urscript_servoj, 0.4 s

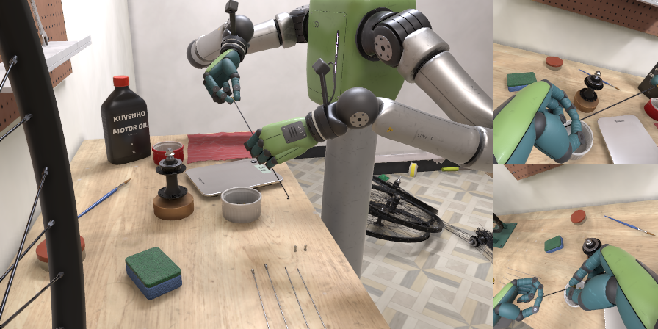R joints 74 18 -73 118 47 -69 129, 439 163 244, -13 84 -53, 94 -6 -33, 0, tips 15 39 125, 16 55 126, 6 44 72, -10 41 63, -21 40 58. L joints -21 55 25 128 83 -52 41, 425 285 159, 11 -76 -64, -99 -14 -1, 0, tips 18 -39 106, 19 -51 108, 7 -44 68, -10 -42 60, -22 -40 54. Camera 742 1043 469, -33 -86 -38, -93 36 0
servoj([1.2910, 0.3201, -1.2668, 2.0629, 0.8287, -1.2017, 2.2587]) # right
rq_move(255) # right
set_thumb([0.015, 0.039, 0.125]) # right
set_index([0.016, 0.055, 0.126]) # right
set_middle([0.006, 0.044, 0.072]) # right
set_ring([-0.010, 0.041, 0.063]) # right
set_little([-0.021, 0.040, 0.058]) # right
servoj([-0.3708, 0.9560, 0.4373, 2.2380, 1.4469, -0.9145, 0.7152]) # left
rq_move(255) # left
set_thumb([0.018, -0.039, 0.106]) # left
set_index([0.019, -0.051, 0.108]) # left
set_middle([0.007, -0.044, 0.068]) # left
set_ring([-0.010, -0.042, 0.060]) # left
set_little([-0.022, -0.040, 0.054]) # left

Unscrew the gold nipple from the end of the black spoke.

servoj([1.2361, 0.4960, -1.4291, 2.0369, 0.4229, -0.4086, 1.6922]) # right
set_thumb([0.015, 0.041, 0.124]) # right
set_index([0.016, 0.052, 0.125]) # right
servoj([-0.3702, 0.9566, 0.4364, 2.2378, 1.4466, -0.9145, 0.7159]) # left
set_thumb([0.019, -0.041, 0.105]) # left
set_index([0.020, -0.049, 0.107]) # left
set_little([-0.021, -0.040, 0.054]) # left
